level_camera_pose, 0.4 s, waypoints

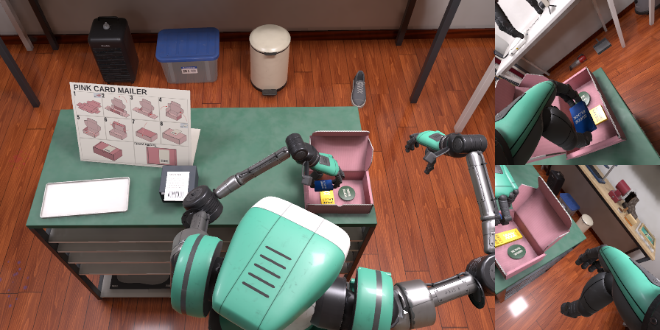R 495 1156 777, 0 100 -1, -40 1 92, 75, tips 15 1 124, 21 92 126, 4 92 126, -13 93 122, -28 94 108. L 220 1269 760, -2 100 0, -100 -2 -7, 56, tips 16 -11 124, 23 -82 126, 6 -81 125, -10 -43 56, -22 -42 51. Base. Camera 2237, -2 83 55, 100 2 0
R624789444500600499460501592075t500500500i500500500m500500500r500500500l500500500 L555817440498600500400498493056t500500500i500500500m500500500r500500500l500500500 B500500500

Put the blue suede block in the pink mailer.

R624789444499600499460501592075 L578818446499600501400499501041t500488499i500505500m500506499r500501500l501500500
